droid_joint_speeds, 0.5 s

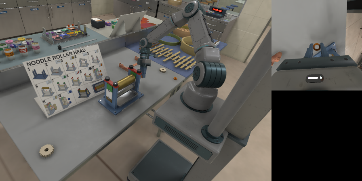R joints 48 59 37 100 -25 55 -67, 482 -122 62, -29 31 -90, -86 34 39, 25. Torso joints 596. Base. Camera -50 713 717, 44 -64 -63, -76 -64 12

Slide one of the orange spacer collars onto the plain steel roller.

[0.65, 0.57, 0.47, -0.01, 0.40, 0.22, -0.91, 0.87, -0.003, 0.000, 0.000, 0.000]
